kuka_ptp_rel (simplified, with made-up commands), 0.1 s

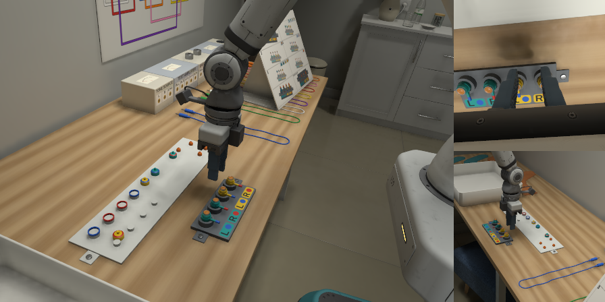R joints -4 36 117 0 28 10, 527 35 57, 0 0 -100, -9 -100 0, 28. Torso joints 439. Base. Camera 375 597 464, 20 -83 -52, -95 -29 10

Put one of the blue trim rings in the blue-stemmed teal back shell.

PTP_REL {A1 -1.09, A2 1.65, A3 -3.78, A4 -0.02, A5 2.14, A6 1.10}
